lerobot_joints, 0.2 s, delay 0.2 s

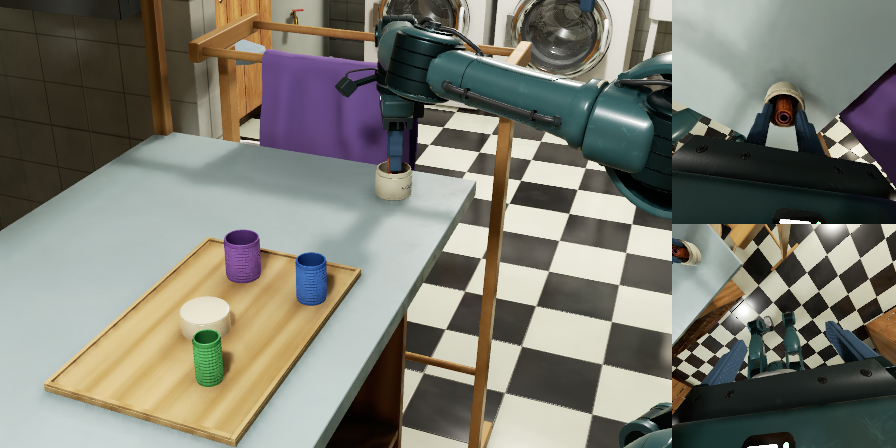R joints 140 38 -109 101 -50 97 -121, 386 -157 326, 0 0 -100, 0 -100 0, 110. L joints 95 15 -106 60 -78 81 -88, 584 107 64, -1 0 -100, 76 -65 0, 33. Torso joints 369. Base. Camera -340 1045 633, 67 -58 -47, -66 -75 0
{"right_j1.pos": 140.0, "right_j2.pos": 37.7, "right_j3.pos": -108.8, "right_j4.pos": 100.9, "right_j5.pos": -49.8, "right_j6.pos": 96.7, "right_j7.pos": -121.0, "right_grip.pos": 100, "left_j1.pos": 95.5, "left_j2.pos": 15.4, "left_j3.pos": -105.7, "left_j4.pos": 59.6, "left_j5.pos": -77.7, "left_j6.pos": 80.7, "left_j7.pos": -88.3, "left_grip.pos": 30, "t1.pos": 368.7, "forward.pos": 0.0, "left.pos": 0.0, "turn_left.pos": 0.0}

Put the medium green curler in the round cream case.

{"right_j1.pos": 140.0, "right_j2.pos": 37.6, "right_j3.pos": -108.8, "right_j4.pos": 100.9, "right_j5.pos": -49.8, "right_j6.pos": 96.7, "right_j7.pos": -120.9, "right_grip.pos": 100, "left_j1.pos": 97.5, "left_j2.pos": 17.1, "left_j3.pos": -105.1, "left_j4.pos": 61.8, "left_j5.pos": -77.1, "left_j6.pos": 82.4, "left_j7.pos": -87.9, "left_grip.pos": 32, "t1.pos": 368.7, "forward.pos": 0.0, "left.pos": -0.2, "turn_left.pos": 0.0}
